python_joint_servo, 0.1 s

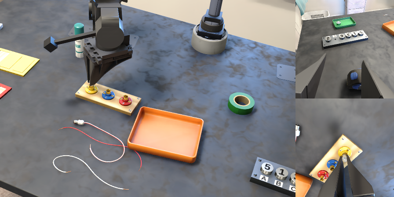R joints 21 -5 127 57 90 -112, 312 -244 43, 0 1 -100, -73 -68 -1, 10. L joints -54 -28 164 20 27 105, 297 334 105, 83 -37 -42, -48 -86 -19, 75. Camera 1079 53 705, -74 -15 -66, -25 97 6
right.servo_j([0.374, -0.080, 2.216, 1.000, 1.567, -1.951])
right.gripper.move(0.010)
left.servo_j([-0.940, -0.492, 2.856, 0.355, 0.478, 1.830])
left.gripper.move(0.075)

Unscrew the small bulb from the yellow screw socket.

right.servo_j([0.373, -0.084, 2.221, 0.998, 1.568, -1.966])
right.gripper.move(0.006)
